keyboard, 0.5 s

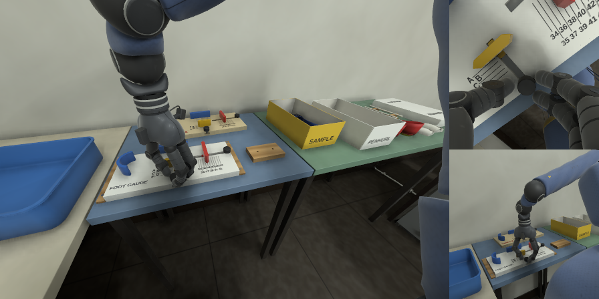R -140 289 288, 0 100 0, 88 -1 -48, 25, tips 0 -24 177, 15 24 178, -15 23 178. Base. Camera 335, 0 59 81, 100 0 0

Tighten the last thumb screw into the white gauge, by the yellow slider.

> s3 q52 x1
